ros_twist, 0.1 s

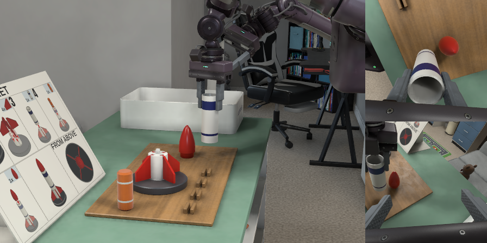R 442 -269 263, 64 57 -52, 76 -57 32, 110. L 443 -73 159, 0 0 -100, 91 -41 1, 45. Camera 262 1340 459, 17 -96 -24, -98 -18 0

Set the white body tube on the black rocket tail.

right_twist: {linear: {x: 0.000, y: 0.000, z: 0.000}, angular: {x: 0.00, y: 0.00, z: 0.00}}
right_gripper: {position: 0.110}
left_twist: {linear: {x: 0.079, y: 0.197, z: 0.068}, angular: {x: -0.02, y: 0.03, z: 1.88}}
left_gripper: {position: 0.035}
